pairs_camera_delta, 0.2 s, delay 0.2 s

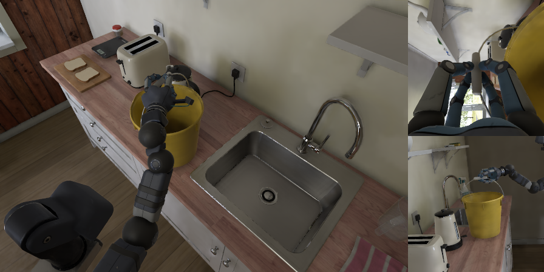R -138 -183 836, -1 -72 69, -65 53 54, 17, tips 0 -16 146, 18 1 147, 1 17 147, -15 1 146. Base. Camera 917, 1 -64 -77

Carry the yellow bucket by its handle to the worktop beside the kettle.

position x=+0 y=+3 z=+3 rotation rx=+0.1 ry=+0.0 rz=+0.0 grip=-15 thumb thumb_x=+1 thumb_y=+9 thumb_z=-4 index index_x=-19 index_y=-1 index_z=-10 middle middle_x=-2 middle_y=-17 middle_z=-8 ring ring_x=+14 ring_y=+2 ring_z=-7 | base forward=+0 left=+0 turn_left=+0.0
